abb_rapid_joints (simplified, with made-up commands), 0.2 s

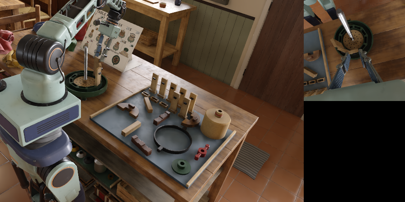R joints -21 66 9 50 2 86 -155, 528 279 173, -40 -1 -92, -2 100 0, 34. Torso joints 456. Base. Camera -375 -702 830, 69 45 -56, 63 -77 15
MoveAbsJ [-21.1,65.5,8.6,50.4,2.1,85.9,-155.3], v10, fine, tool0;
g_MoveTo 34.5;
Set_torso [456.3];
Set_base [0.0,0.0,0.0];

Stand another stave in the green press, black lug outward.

MoveAbsJ [-21.1,66.2,8.6,50.5,2.0,85.0,-155.4], v50, fine, tool0;
g_MoveTo 0.0;
Set_base [-0.2,-0.1,0.0];
